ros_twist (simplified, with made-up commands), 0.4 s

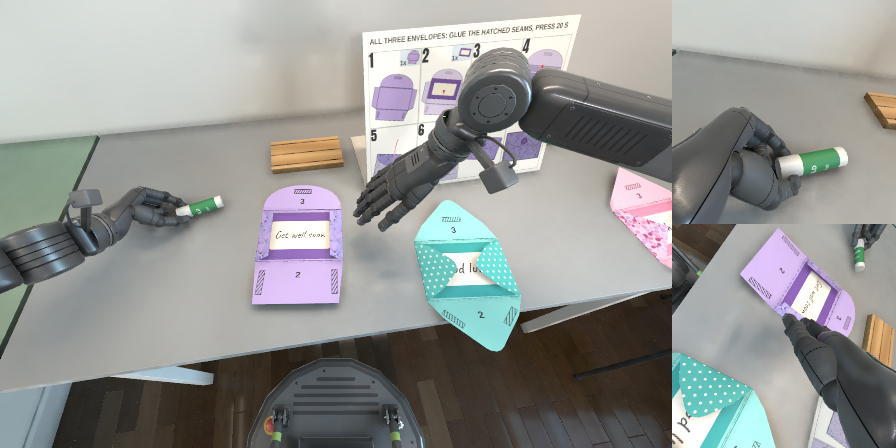R 420 -144 94, -1 -34 -94, 2 94 -34, 30, tips 56 103 75, 27 144 97, 4 153 102, -18 145 97, -40 123 85. L 478 322 16, 30 -64 -71, -91 -42 0, 10, tips 15 -28 124, 16 -62 125, 7 -44 70, -10 -40 62, -21 -39 55. Base. Head 0 49. Camera 147 1 494, 53 0 -85, 0 -100 0

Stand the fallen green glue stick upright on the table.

right_twist: {linear: {x: 0.000, y: 0.000, z: 0.000}, angular: {x: 0.00, y: 0.00, z: 0.00}}
right_gripper: {position: 0.029}
right_thumb: {thumb_x: 0.000, thumb_y: 0.000, thumb_z: 0.000}
right_index: {index_x: 0.000, index_y: 0.000, index_z: 0.000}
right_middle: {middle_x: 0.000, middle_y: 0.000, middle_z: 0.000}
right_ring: {ring_x: 0.000, ring_y: 0.000, ring_z: 0.000}
right_little: {little_x: 0.000, little_y: 0.000, little_z: 0.000}
left_twist: {linear: {x: 0.000, y: 0.000, z: 0.049}, angular: {x: 0.00, y: 0.00, z: 0.00}}
left_gripper: {position: 0.000}
left_thumb: {thumb_x: 0.000, thumb_y: 0.000, thumb_z: 0.000}
left_index: {index_x: 0.000, index_y: 0.000, index_z: 0.000}
left_middle: {middle_x: 0.000, middle_y: 0.000, middle_z: -0.007}
left_ring: {ring_x: 0.000, ring_y: -0.002, ring_z: -0.008}
left_little: {little_x: -0.001, little_y: 0.000, little_z: -0.004}
cmd_vel: {linear: {x: 0.000, y: 0.000}, angular: {z: 0.000}}
head: {pan: 0.00, tilt: 0.00}
